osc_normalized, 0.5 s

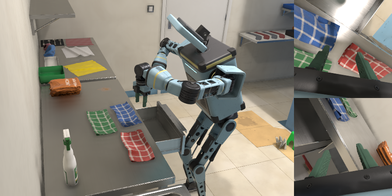R 412 -282 934, 84 45 -31, 46 -30 83, 60. L 525 138 1064, 2 0 -100, -33 95 0, 60. Base. Camera 989 1585 1887, -29 -84 -46, -95 31 3

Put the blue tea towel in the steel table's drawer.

[0.198, 0.083, 0.152, 0.118, 0.371, -0.123, -0.09, 0.033, -0.047, -0.078, -0.003, -0.016, -0.107, -0.10, 0.000, 0.000, 0.000]
